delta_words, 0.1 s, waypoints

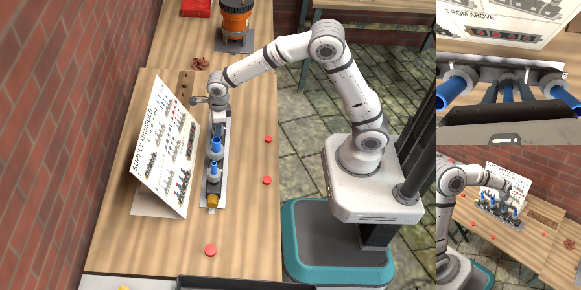R 7 1175 1022, -1 100 0, -11 0 99, 42. Base. Camera 1276, 1 78 63, 100 -1 0

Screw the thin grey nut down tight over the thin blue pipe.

R right 5 up 1 cw 29 close 5
